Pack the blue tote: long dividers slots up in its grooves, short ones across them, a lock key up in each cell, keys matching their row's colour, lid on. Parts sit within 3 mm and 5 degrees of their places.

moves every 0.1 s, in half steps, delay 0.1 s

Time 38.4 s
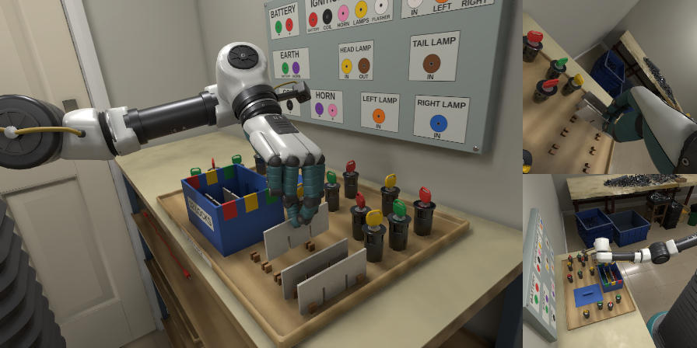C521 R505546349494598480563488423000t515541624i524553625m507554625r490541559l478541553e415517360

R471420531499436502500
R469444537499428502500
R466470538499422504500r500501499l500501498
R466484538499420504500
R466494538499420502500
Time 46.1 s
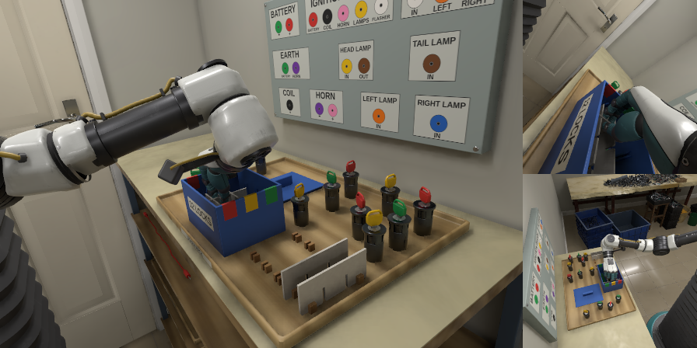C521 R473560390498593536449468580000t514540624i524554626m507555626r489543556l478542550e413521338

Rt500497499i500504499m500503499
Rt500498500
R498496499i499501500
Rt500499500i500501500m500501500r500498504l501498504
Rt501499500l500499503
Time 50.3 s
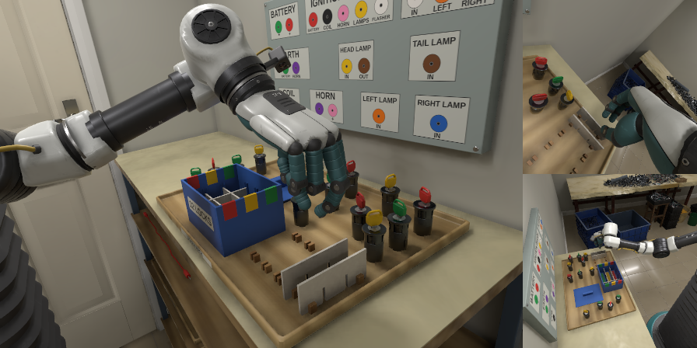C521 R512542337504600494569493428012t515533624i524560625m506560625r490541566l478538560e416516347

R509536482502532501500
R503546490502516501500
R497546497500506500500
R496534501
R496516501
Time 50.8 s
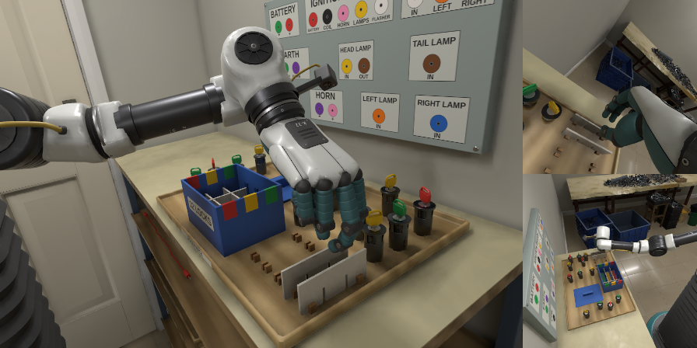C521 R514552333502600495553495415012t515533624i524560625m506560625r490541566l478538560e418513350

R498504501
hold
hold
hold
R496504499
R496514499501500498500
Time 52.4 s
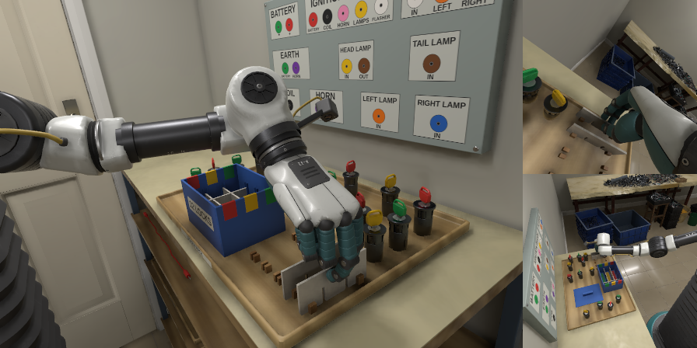C521 R514561333503600495553494415001t515538625i524553625m506553626r490541566l478539560e418514351

R498482501t503522490i497492496m499490494l501501497
R495470503t502520491r500500497
R491444510t502520492i498490496m499489494r500500497l501500498
R481420522l501500498
R467400545499500502500r500500497l500500498
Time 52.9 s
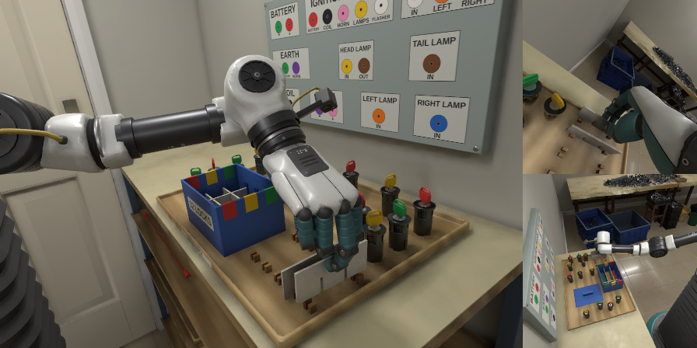C521 R514554334503600495553494415000t515541624i524553625m506553625r490541562l479540556e417514350

R448398568l500500498
R432412593499500504500
R423438605497500503500i497491496r500501497l500501498
R419464612496500505500
R416484614
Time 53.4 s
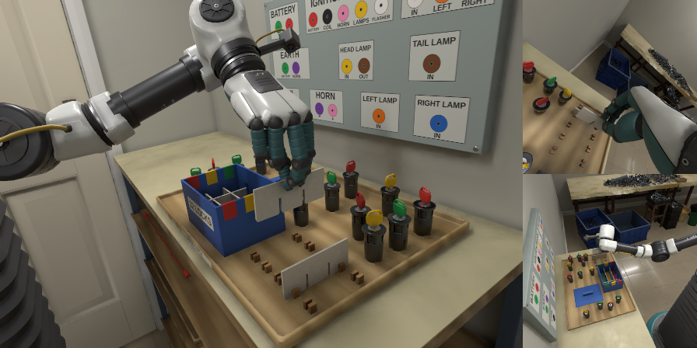C521 R500535353502600494553494416000t515540624i524553625m507553625r490541558l478540553e413519360

R419494612498500506500r500501498l500501498
R420500608
R429502597499500504500
R443506578497500503500
R461510551
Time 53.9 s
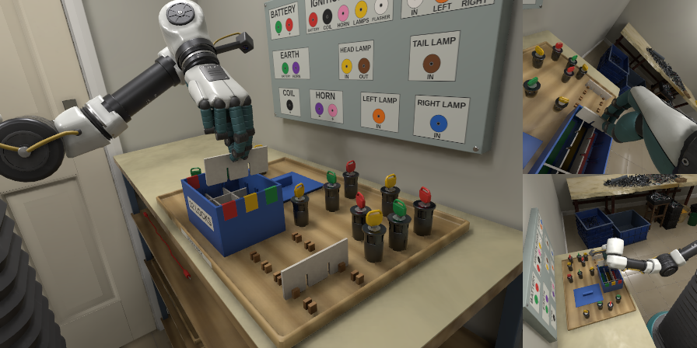C521 R482535378499600493553494416000t515540624i523553625m507553625r490542556l478541551e402524377

R478514527
R491510510
hold
R498498501502500501500
hold
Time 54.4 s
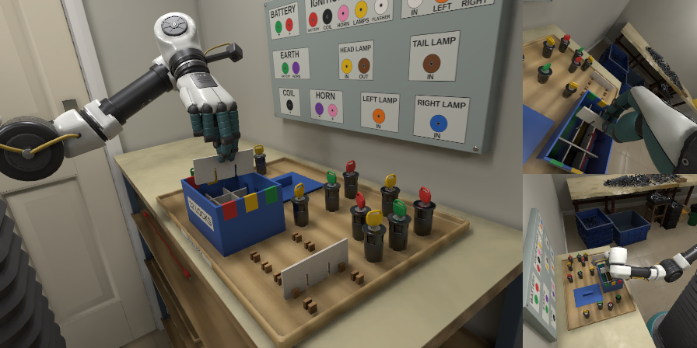C521 R479537383498600492553494416000t515540624i523553625m507553625r490542556l478541551e400525380

hold
hold
R496496501499498498500
R496498501497496495500
R495502503497496495500
R498504501
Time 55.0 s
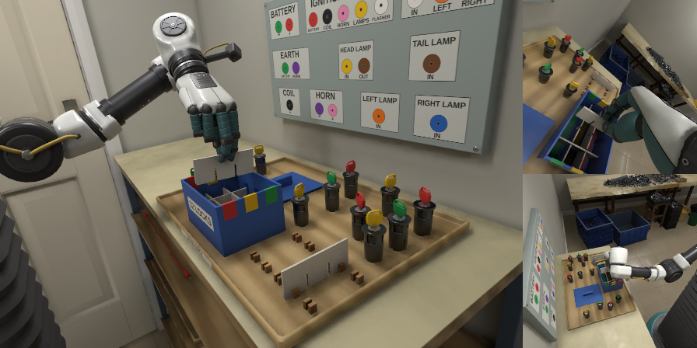C521 R478538383499600491555493416000t515540624i523553625m507553625r490542556l478541551e398526380

R499504502498500499500
R501504502
R501504502
R498504501501500498500
R496504499503500497500
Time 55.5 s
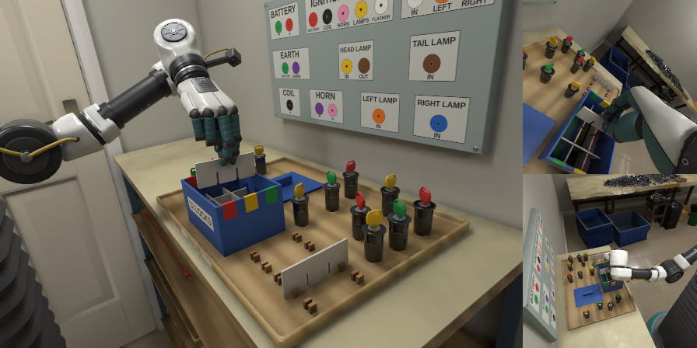C521 R479539383500600490555492417000t515540624i523553625m507553625r490542556l478541551e398526380

R492506498504500493500
R492508498504500493500
R492510498504500493500
R494510498
R496510499
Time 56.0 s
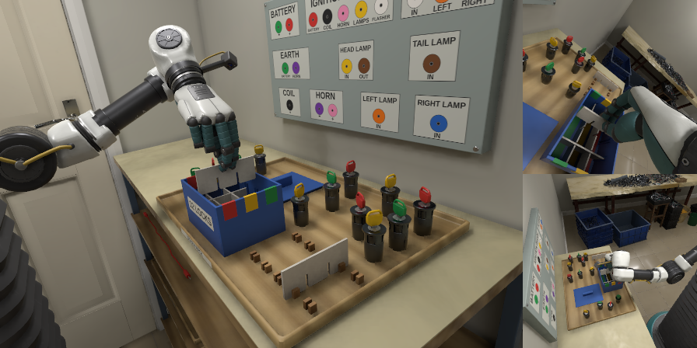C521 R478542383505600493554492416000t515540624i523553625m507553625r490542556l478541551e395529378

R498508501
R498510501
R498508501
R496506501
R496500501501500498500
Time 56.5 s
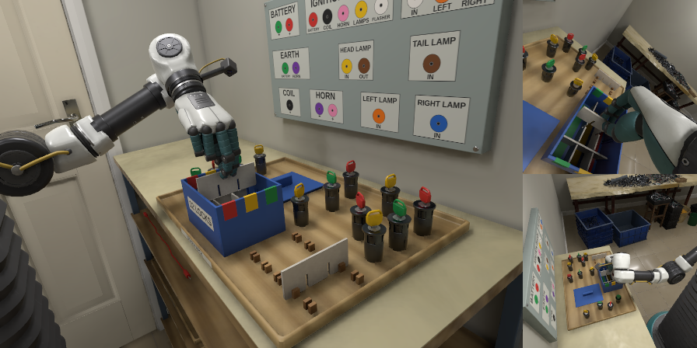C521 R478545383505600494554492416000t515540624i523553625m507553625r490542556l478541551e394530378

hold
hold
R498496499
R498500499500498500500
R498504499
R498508499
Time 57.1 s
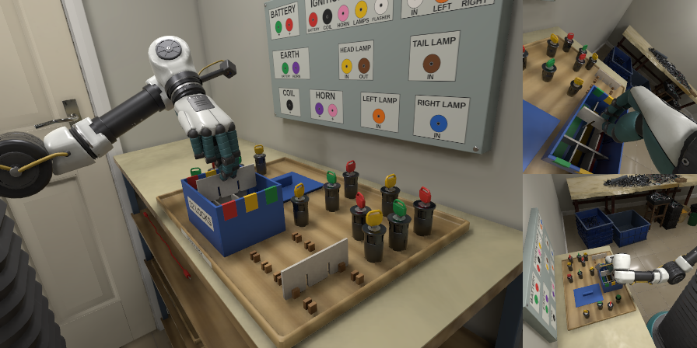C521 R478546383505600494555492417000t515540624i523553625m507553625r490542556l478541551e394531377

R498508499
R498510501
R496510501
R496510501
R498508499i498492497r500501500
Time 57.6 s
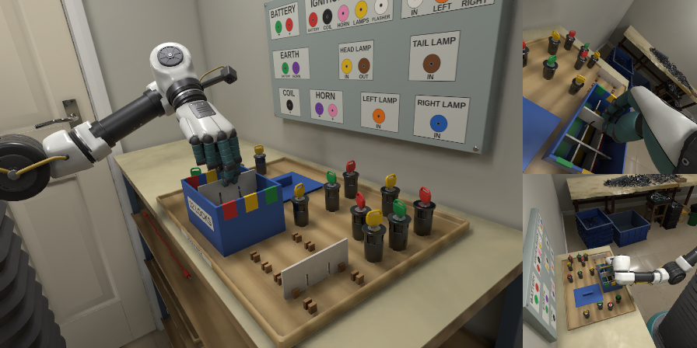C521 R478549383505600494555492417000t515540624i523553625m507553625r490542556l478541551e393532377

R498508501
R498510499
R496510501
R498510499
R498508501
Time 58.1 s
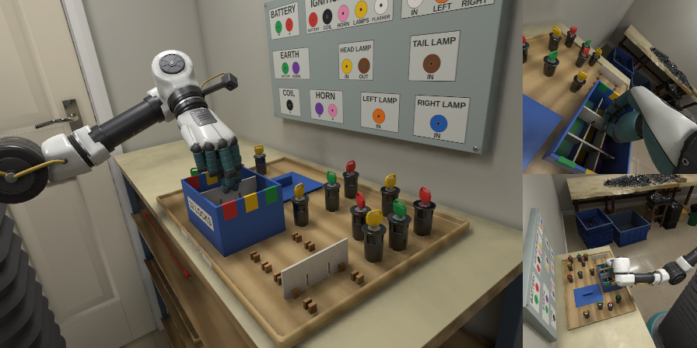C521 R478552383505600494555492417000t515541624i523554625m507553625r490543556l478541551e392532376

R498508501
R498508501
R496508499
R496510499
R498510499
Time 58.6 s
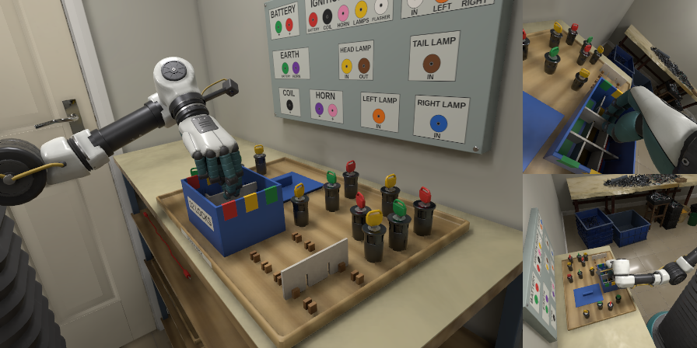C521 R478555383505600494555492417000t515541624i523554625m507553625r490543556l478541551e391533376

R498510501
R498508501
R498508501
R498508499t501519492
R496510499
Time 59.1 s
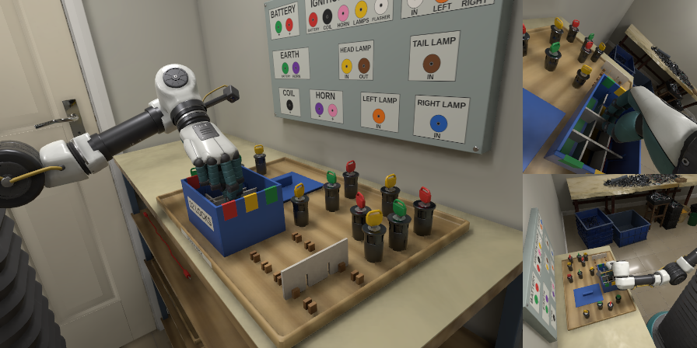C521 R478558383505600494555492417000t515541624i523554625m507553625r490543556l478541551e391534375

R496508499t501514494i499493497m499492496
R498504501t500505498i500498499m500497499
R498500501t500499500i500501500m500501500
Rt500497500i500504500m500503500
Rt500497500m500504500
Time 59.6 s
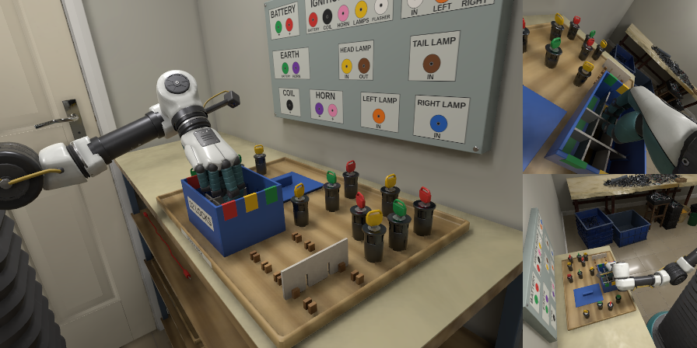C521 R478560383505600494555492417001t515539624i523555625m507554626r490543556l478541551e390534375

hold
Rm500503500r500499502l500499501
Ri500501500r500498504l500499503
Rt500499500r500499503l501498506
Rr500499506
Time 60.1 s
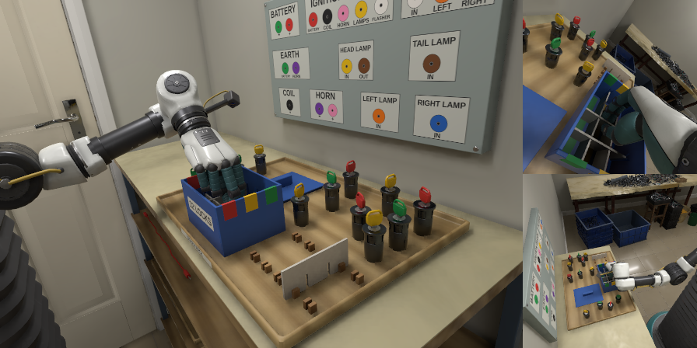C521 R478560383505600494555492417007t515536624i523558625m507558625r490541558l478540553e390534375

Rr500499505
Rr500500504l500500502
R498488499r500500502l500500502
R498476499r500500502
R498450499l500500502
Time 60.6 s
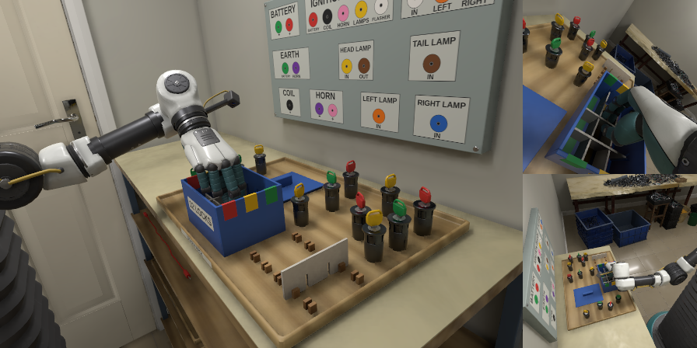C521 R478559383505600494555492417008t515536624i523558625m507559625r490541564l478539558e391534375

R498424501
R504414493t500498500i500502500m500502500r500500501
R515428477
R533454449l501500500
R555474422502502501500
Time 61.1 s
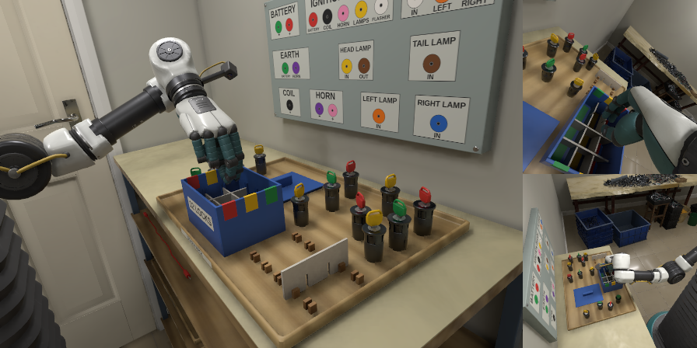C521 R480544380506600494555492417011t515534624i523560625m507560625r490541566l478539560e397530374

R571490401501502502500
R581494388501502502500
R582496386
R582494386500502500500
R572504400500502500500
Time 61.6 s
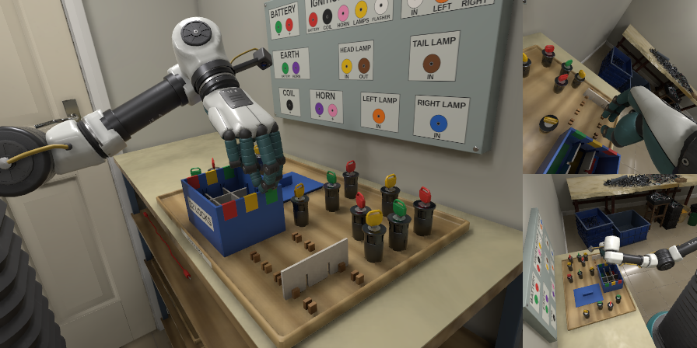C521 R499542355503600495554494416012t515534624i523560625m507561625r490541566l479539559e411522357

R556516418500502500500
R536534446
R518546472
R505548491
R498536499
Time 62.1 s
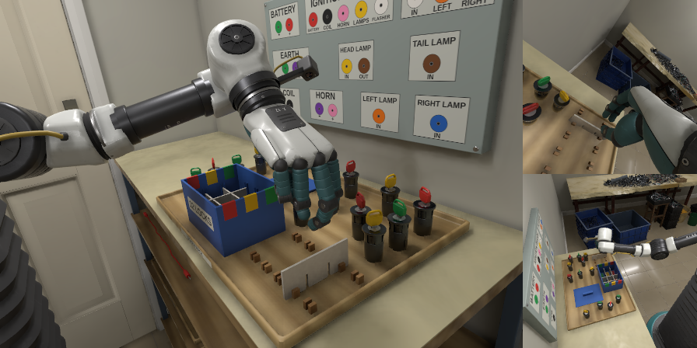C521 R510550340503600495553494416012t515534624i523560625m507561625r490541566l479539559e416517352

R498520501500500500500
hold
hold
hold
R496504501501500498500
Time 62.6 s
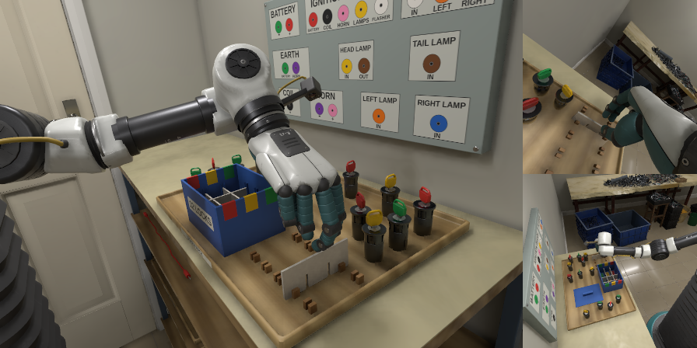C521 R510554340502600495553495415012t515534624i523560625m507561625r490541566l479539559e415517352

R496516501
R498526499
R498528499t500504500i500496500m500495500
R498522501
R496514501i500496500m500494500
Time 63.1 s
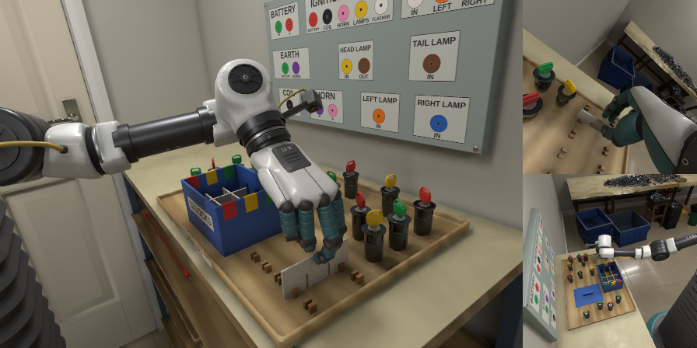C521 R510560340503600495553495415006t515536624i524557625m507557626r490541566l479539559e415518352

R496504501t500503500i500495500m500494499
Rt500503500m500495499
Rt500503500i500495500m499498500
Rt501503499i500499499m499498499
R498494501t502511496i499496498m499495497r500500498l500500498
